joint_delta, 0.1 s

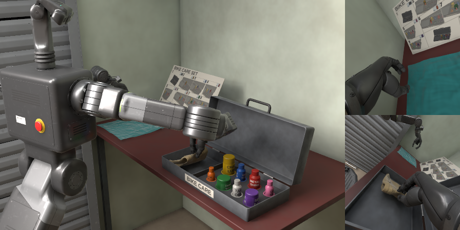R joints 65 79 -85 95 138 -49 -84, 403 -337 72, 7 22 -97, 34 91 23, 0, tips 13 35 125, 24 49 125, 6 51 126, -10 43 56, -22 42 51. L joints 47 24 -22 81 24 -72 19, 650 260 123, 15 -4 -99, -99 -4 -15, 40, tips 15 -19 124, 23 -74 125, 6 -75 125, -10 -40 66, -21 -39 59. Torso joints 304. Base. Camera -780 -1042 736, 77 53 -34, 56 -83 -2

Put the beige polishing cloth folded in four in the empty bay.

R473509505473540486440500t506538481i495483492m499482489r500500500l501499501 L500500500500500500500499t500500500i501500500m500499500r500500499l501500500 B500500500
